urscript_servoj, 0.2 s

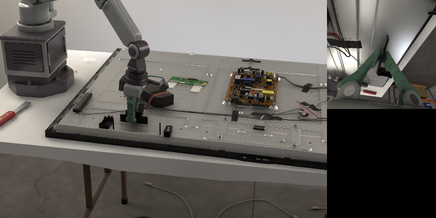R joints 35 72 61 -3 54 -30, 413 -303 61, -12 3 -99, -5 -100 -2, 3. Camera 772 -1705 809, -17 88 -45, 98 18 0
servoj([0.6128, 1.2491, 1.0636, -0.0584, 0.9460, -0.5315])
rq_move(247)

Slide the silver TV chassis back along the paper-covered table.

servoj([0.6297, 1.2816, 0.9602, -0.0606, 0.9786, -0.5573])
rq_move(255)
